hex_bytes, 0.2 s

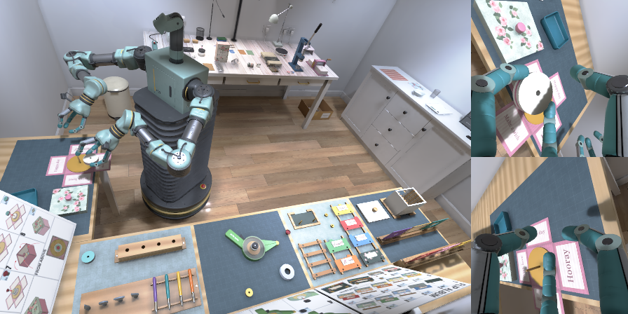R -652 879 872, -48 64 -60, 40 77 50, 37, tips 0 -27 147, 23 13 146, -23 13 146. L -468 832 670, -68 57 -46, -48 -82 -32, 60, tips 0 38 147, 33 -19 147, -33 -19 147. Base. Camera 987, 14 72 68, 98 -19 0

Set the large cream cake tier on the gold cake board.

800800800800800800BCD8008008008008008008008008005A98808D37F274288DAE6800800800800800800800800800800800800
